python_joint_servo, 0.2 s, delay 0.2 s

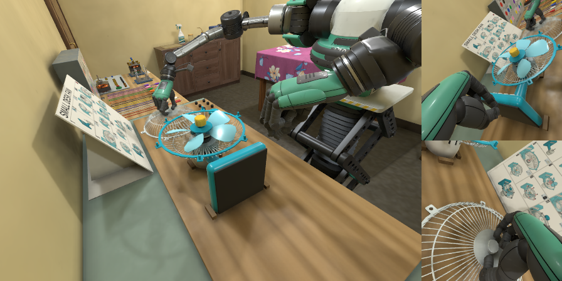R joints 98 63 -111 68 128 -46 -52, 586 -396 880, 0 -1 -100, 76 65 -1, 21, tips 17 22 106, 17 72 107, 6 44 75, -10 40 66, -21 39 59. L joints 90 66 -79 110 96 -45 -8, 526 148 1036, 15 -19 -97, -63 74 -24, 0, tips 15 -40 124, 17 -52 125, 6 -44 68, -10 -41 60, -21 -40 55. Torso joints 257. Base. Camera 773 372 1246, -36 -74 -57, -87 48 -9
right.servo_j([1.710, 1.092, -1.929, 1.187, 2.230, -0.797, -0.916])
right.gripper.move(0.021)
right.move_thumb(0.017, 0.022, 0.106)
right.move_index(0.017, 0.072, 0.107)
right.move_middle(0.006, 0.044, 0.075)
right.move_ring(-0.010, 0.040, 0.066)
right.move_little(-0.021, 0.039, 0.059)
left.servo_j([1.579, 1.155, -1.383, 1.924, 1.683, -0.786, -0.138])
left.gripper.move(0.000)
left.move_thumb(0.015, -0.040, 0.124)
left.move_index(0.017, -0.052, 0.125)
left.move_middle(0.006, -0.044, 0.068)
left.move_ring(-0.010, -0.041, 0.060)
left.move_little(-0.021, -0.040, 0.055)
torso.move(0.257)
base.move(0.000, 0.000, 0.000)

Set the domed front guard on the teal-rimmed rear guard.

right.servo_j([1.706, 1.090, -1.928, 1.185, 2.231, -0.794, -0.918])
right.gripper.move(0.015)
right.move_thumb(0.017, 0.027, 0.106)
right.move_index(0.017, 0.068, 0.107)
left.move_thumb(0.015, -0.043, 0.123)
left.move_index(0.017, -0.050, 0.124)
left.move_little(-0.020, -0.039, 0.055)
